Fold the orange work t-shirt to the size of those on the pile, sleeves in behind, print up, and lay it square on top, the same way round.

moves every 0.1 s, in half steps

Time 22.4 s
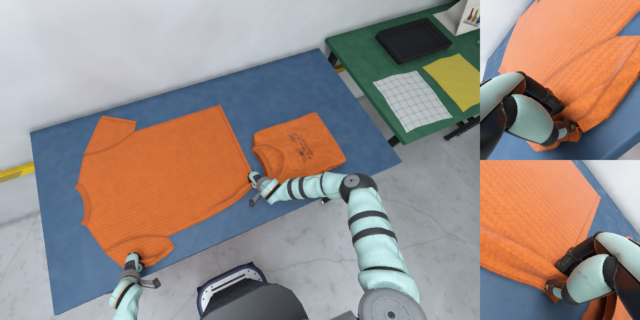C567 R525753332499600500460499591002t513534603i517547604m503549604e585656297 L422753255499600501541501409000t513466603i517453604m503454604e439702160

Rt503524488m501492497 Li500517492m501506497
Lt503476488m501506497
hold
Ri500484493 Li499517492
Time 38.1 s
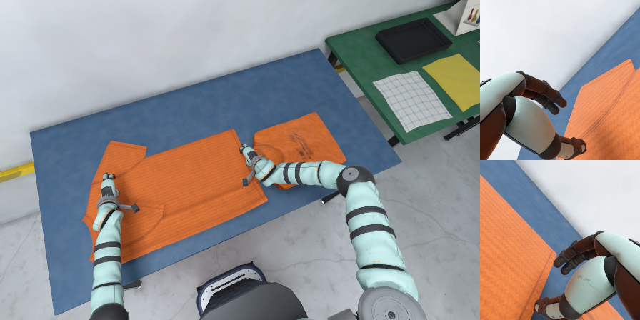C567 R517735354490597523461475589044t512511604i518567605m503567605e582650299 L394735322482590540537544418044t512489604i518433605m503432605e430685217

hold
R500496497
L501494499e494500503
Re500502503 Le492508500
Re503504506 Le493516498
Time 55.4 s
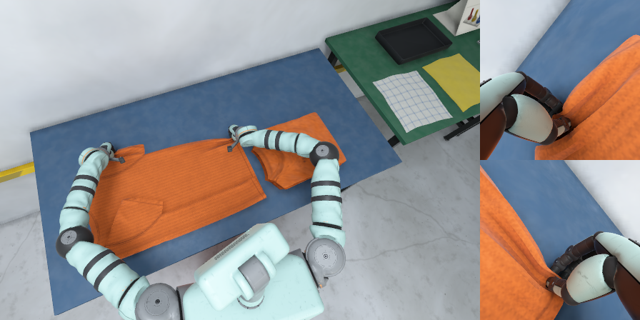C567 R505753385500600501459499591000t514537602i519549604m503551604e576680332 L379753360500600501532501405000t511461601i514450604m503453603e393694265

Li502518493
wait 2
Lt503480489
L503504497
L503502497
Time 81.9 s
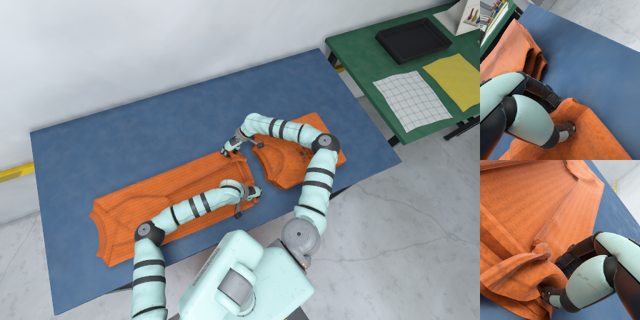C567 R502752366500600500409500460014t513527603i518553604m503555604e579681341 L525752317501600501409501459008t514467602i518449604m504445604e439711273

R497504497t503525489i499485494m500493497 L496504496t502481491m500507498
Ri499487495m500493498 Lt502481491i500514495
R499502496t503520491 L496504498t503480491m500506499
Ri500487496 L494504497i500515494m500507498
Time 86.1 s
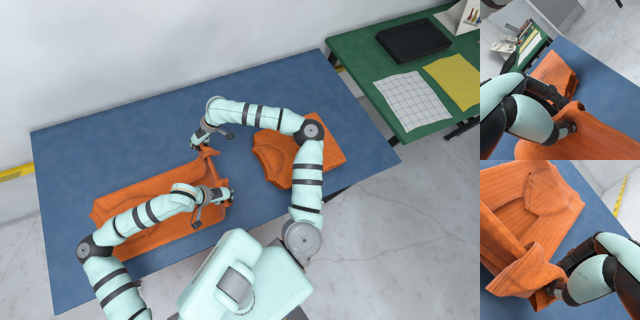C567 R475714354513599505410514460003t510533603i515547604m504550605e559662341 L497714304515599507410517460004t514467604i522452605m503449605e407694259

R467462482503500497500 L468464484502500496500i495517492
R468464484503500497500 L471464484502500496500
R469466485 L471466484
R472468485501500499500 L472470485500500497500t505473487i501519492
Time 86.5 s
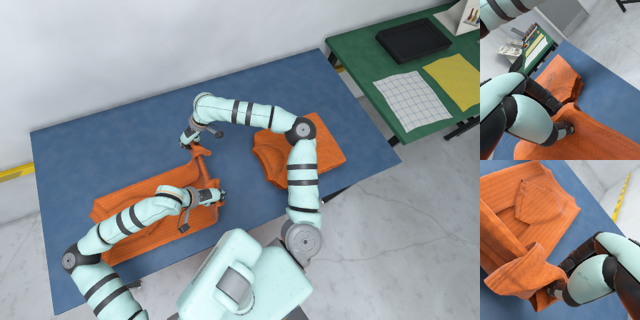C567 R467707350515599506410516460003t509533604i514547604m503550605e551658340 L490706300518598508410520460004t510467603i514451605m504450605e402691254

R475472485 L476472487500500497500
R479476487501500499500t507527486 L479476487500500497500
R485482490e475502499 L485482490i501519491m500509496
Re486508502 L493490496t505473486
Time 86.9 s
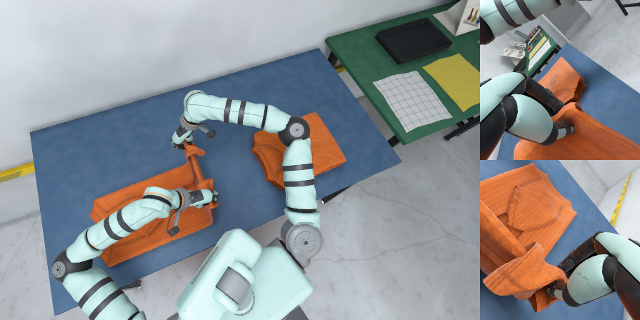C567 R463702348516598507410517460003t509533604i514547604m503550605e546657339 L485701298520598509411522460004t511467604i516451605m504450605e398689250

R500496497 Lm500510496
Li498519491
Lt504472486m500510495
hold
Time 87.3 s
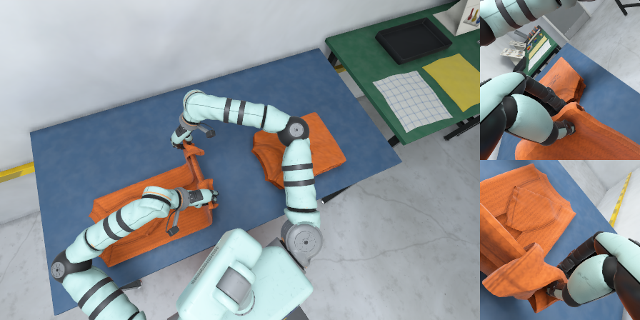C567 R463702348516599507410517460003t509533604i514547604m503550605e546657339 L485701298520598508411521460004t511467604i517452605m503450605e398689250

hold
L500496497
hold
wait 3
B501508500
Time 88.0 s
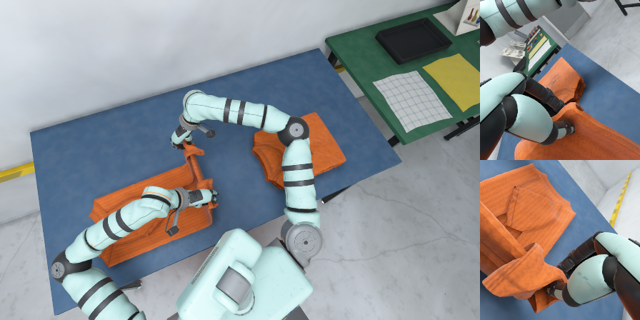C567 R463702348516599507410517460003t509533604i514547604m503550605e546657339 L485701298520598508411521460004t511467604i517451605m503450605e398689250

B504522500
B506535500
B507546501
B508552501
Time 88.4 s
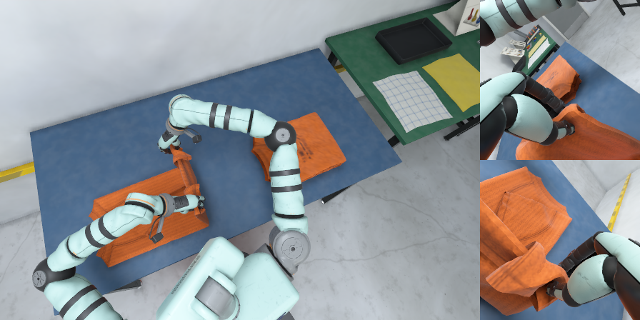C567 R449702342516599507410517460003t509533604i514547604m503550605e532657332 L472701292520598508411521460004t511467604i517451605m503450605e385689243

R499496496501500499500 L499496496501500499500 B509550500
B508543500
L511498503 B505531500
B502516500
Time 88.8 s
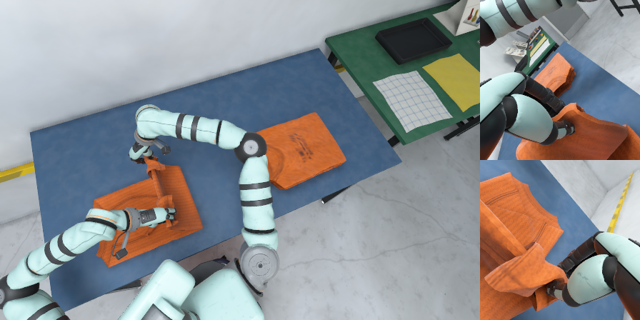C567 R430702333517598507410519460003t510533604i514547604m503550605e516657324 L453701283521597509411523460004t511467604i517451605m503450605e368689235

hold
hold
hold
hold
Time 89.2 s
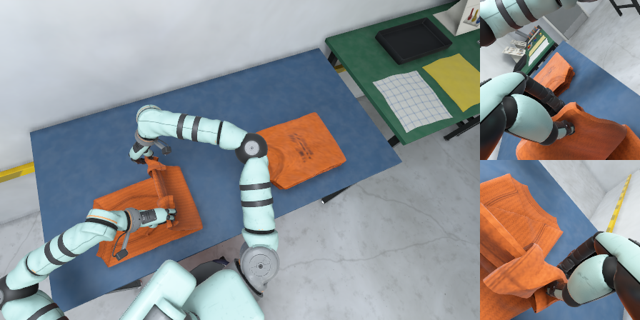C567 R432702333516598507410517460003t510533604i514547604m503550605e515657324 L454701283520598508411522460004t511467604i517451605m503450605e367689235

hold
hold
hold
hold
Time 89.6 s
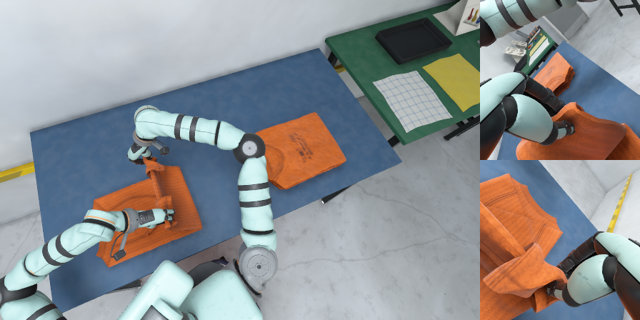C567 R431702333516598507410518460003t510533604i514547604m503550605e514657324 L453701283520598509411522460004t511467604i517451605m503450605e367689235

hold
hold
hold
hold
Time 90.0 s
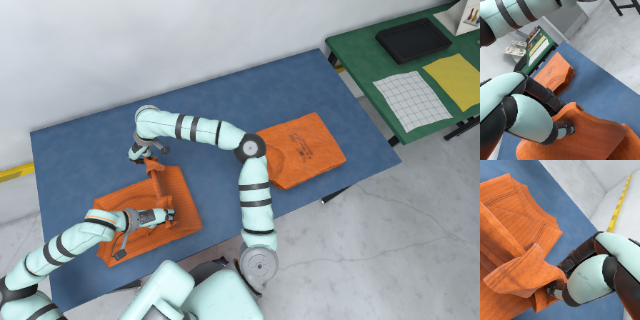C567 R431702333516598507410518460003t510533604i514547604m503550605e515657324 L453701283520598509411522460004t511467604i517451605m503450605e367689235

hold
R496498496 L495500494
R489500491501500499500 L489502491501500499500
R483504491 L483504488502500496500
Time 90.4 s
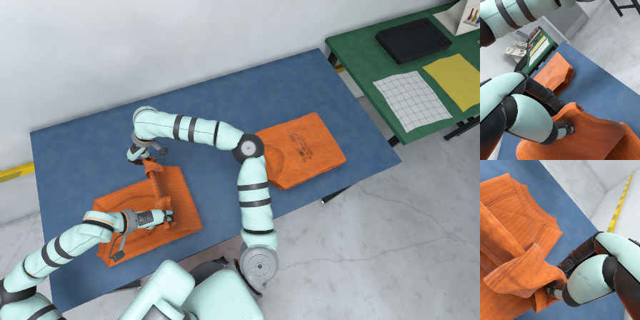C567 R429702332517598507410519460003t510533604i514547604m503550605e513657324 L452702282521597509411523460004t511467604i517451605m503450605e366690233

R480506491501500499500 L481506488502500496500
R479508490501500499500 L479510490503500497500
R479512487503500497500 L478514488503500497500
R476514487 L475516485502500496500
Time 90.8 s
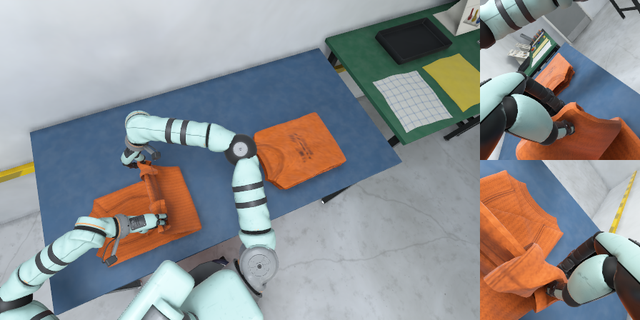C567 R424705330519598509411521460003t510533604i514547604m503549605e508658323 L447705280524597511412526461004t511467604i517451605m503450605e362694228

R474516487501500499500 L474518484502500496500
R472520485502500496500 L474520484502500496500
R471522484 L471524484502500496500
R469528482503500497500 L468530484502500496500
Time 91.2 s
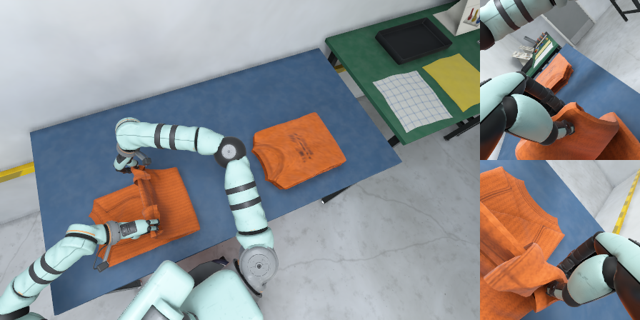C567 R418711327521597509411523460003t510532604i514547604m503549605e501660322 L440711277527595512413530461004t511467604i517451605m503450605e359701219

R467534482503500497500 L467536482503500494500
R467540482503500497500 L465540481503500494500
R465544481503500494500e451522486 L465544481502502493500
R467546482e450522484 L467546482503502494500
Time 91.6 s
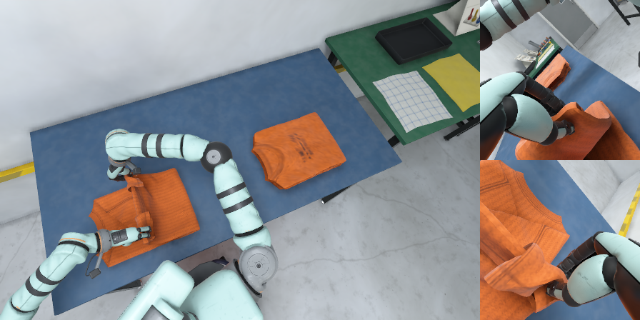C567 R410721324525596511412527460003t510532604i514547604m503549605e492664320 L432721273532594514414535462004t511467604i517451605m503449605e356710207

R467544482503500497500 L467546482502500496500
R471542484503500497500 L469544482502500496500
R474542484503502497500 L472542485502500496500
R474538487503502497500 L474538487502500496500
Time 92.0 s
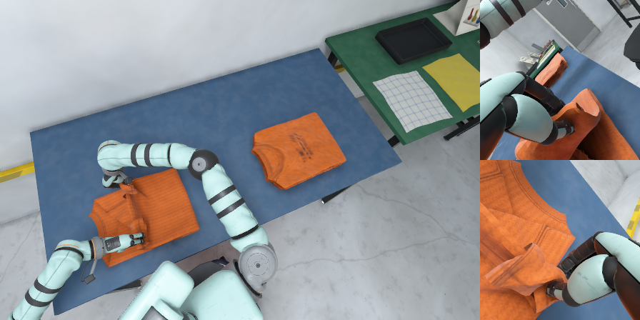C567 R403731320528595512413531462003t510532604i514547604m503549605e483669317 L425731270536592516416539463004t511467604i517451605m503449605e357718196

R476536487503500497500 L475536488
R479534487 L478534488501500499500
R481530488501500499500 L481532488502500496500
R482528490501500499500 L482528490
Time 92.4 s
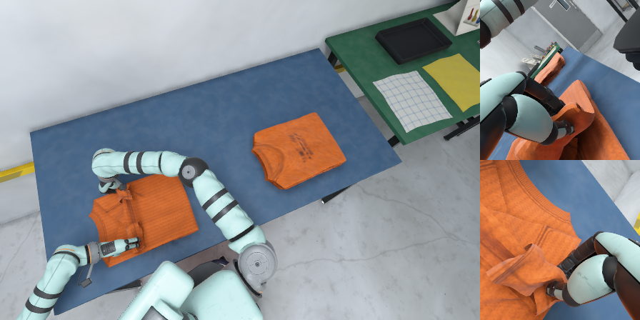C567 R397739318530594513414533462003t510532604i514547604m503549605e475675313 L420739267538591517417542463004t511467604i517451605m503449605e358723188

R485526490501500499500 L483526491501500499500
R487522493501500499500 L487522493501500499500
R492518494 L490518493
R496508496 L496510496500500500500
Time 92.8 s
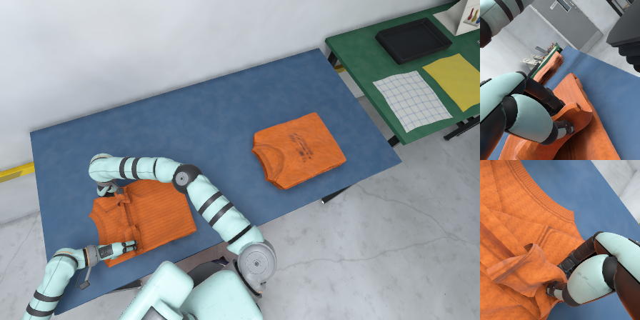C567 R394744316531594513414534462003t510532604i514547604m503549605e471680310 L416744266539590517417543464004t511467604i517451605m503449605e359726184

hold
hold
hold
L501496499
L501496499501500499500
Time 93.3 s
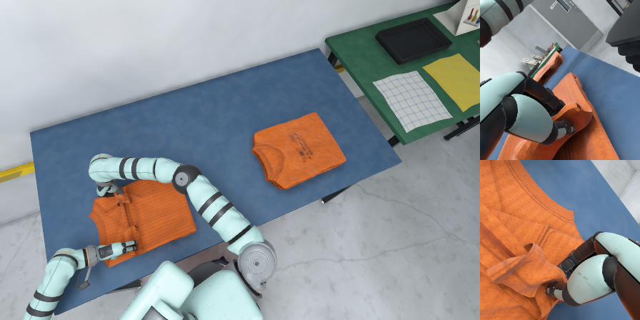C567 R394744316531594514414534462003t510532604i514547604m503549605e470681309 L416744266539590517417543464004t511467604i517451605m503449605e360726183

R506496500
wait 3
R504498499
hold
hold
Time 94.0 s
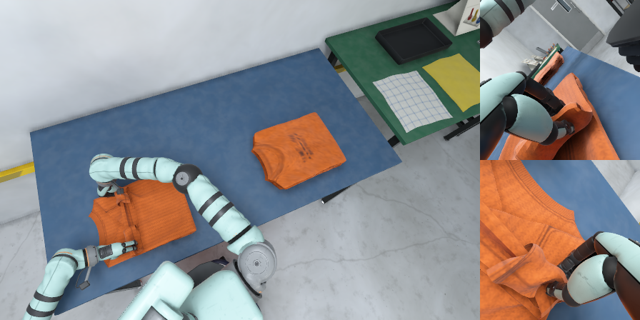C567 R394744316531594514414534462003t510532604i514547604m503549605e471680310 L416744266540590518418544464004t511467604i517451605m503449605e360726183

hold
R501494499498500504500t505521491i503488495m500493497 L500494497496500507500t505475488i500518492m501510496
R499492496497500508500t505518493i503490496m500494498 L497492497494498514500t503486495i500510496m501506498
R499492496495500513500t504513495i502493497m500496498 L499492499492500515500t502500499i501502499m501501499
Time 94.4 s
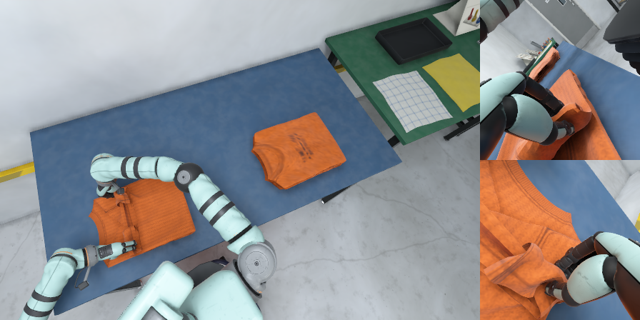C567 R393743316527596512413530461004t511532604i518547605m503550605e472680311 L416744265534593515415537462005t511468604i516451605m503450605e358723184

R499494496495500513500t502503499i500499500m500499500e510500510 L500494497492500515500t502505501i502498500m500500499
R500494497495500513500t501494501i500506501m500504500 L499494499492500515500t502508500i502495500m500496500
R500494497494500511500t501495501i500504501m500502500 L501494499494500514500t501505500i501497500m500498500
R501494499494500511500t501490500i500509500m501507500 L503492500495500515500t501508499i501493499m500494500
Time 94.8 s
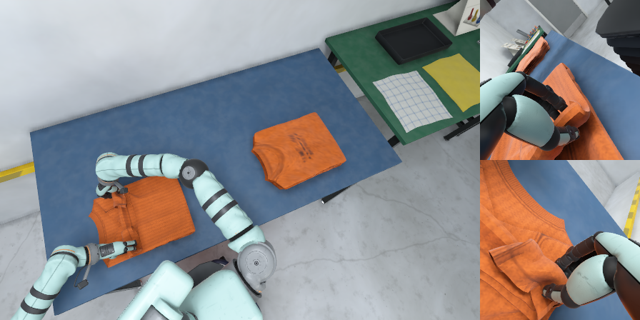C567 R392743315518598508410520460012t512528605i518552606m503552605e475680314 L415743265523597510412525460016t513475605i518447605m504447605e356718188

R504496499495500513500t501496500i500502500m500501500 L501494499494500517500t500503500i500498500m500498500
R506496497495500513500t500493500i500506500m500506500 L503496500492500515500t500505500i500494500m500494500
R504496499494500511500t500498500i500501500m500501500 L503496500492500515500t500502500i500497500m500497500
R503496497494498511500t500493500i500507500m500507500 L503496500492500515500t500505500i500494500m500494500
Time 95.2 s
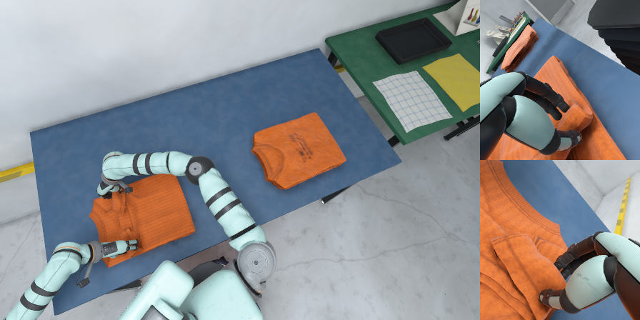C567 R392743315510599504409510459023t513521605i518557606m503557605e479681317 L414743265511599505409512459026t513480604i518441605m504442605e354714192

R504496499494500514500t500499500i500501500m500501500 L503496500492500515500t500502500i500498500m500498500
R504498499495500513500t500494500i500506500m500506500 L504496502492500515500t500506500i500494500m500494500
R507498499495500513500t500499500i500501500m500501500 L507496502494500517500t500503500i500498500m500498500
R511500497494500514500t500493500i500507500m500507500 L507498504494500517500t500507500i500494500m500493500
